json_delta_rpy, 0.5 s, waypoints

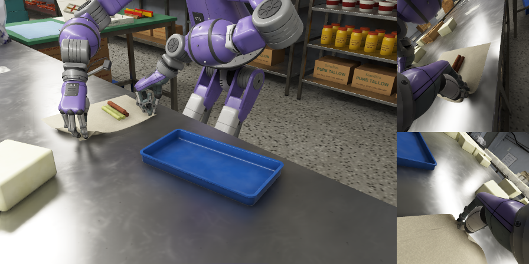R 567 90 15, 0 0 -100, 66 75 0, 0, tips 15 39 125, 23 50 125, 3 46 125, -10 42 56. L 339 89 15, -1 1 -100, -67 74 1, 0, tips 14 -39 125, 24 -48 125, 5 -48 126, -10 -41 59. Base. Camera 944 931 466, -62 -64 -46, -72 69 0

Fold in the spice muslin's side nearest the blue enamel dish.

{"right": {"position": {"x": -1.3, "y": -2.5, "z": 10.7}, "rotation": {"roll": -0.1, "pitch": 0.1, "yaw": -0.1}, "grip": 0.01, "thumb": {"thumb_x": 2.0, "thumb_y": 19.7, "thumb_z": -7.9}, "index": {"index_x": -2.6, "index_y": -9.6, "index_z": -4.0}, "middle": {"middle_x": 2.5, "middle_y": -6.6, "middle_z": -3.6}, "ring": {"ring_x": 0.0, "ring_y": 0.3, "ring_z": -0.4}}, "left": {"position": {"x": 1.5, "y": -1.6, "z": 9.7}, "rotation": {"roll": 0.0, "pitch": 0.0, "yaw": 0.1}, "thumb": {"thumb_x": 2.4, "thumb_y": -23.1, "thumb_z": -9.3}, "index": {"index_x": -2.9, "index_y": 8.9, "index_z": -4.0}, "middle": {"middle_x": 0.7, "middle_y": 9.7, "middle_z": -5.3}, "ring": {"ring_x": 0.0, "ring_y": -1.6, "ring_z": -3.2}}}
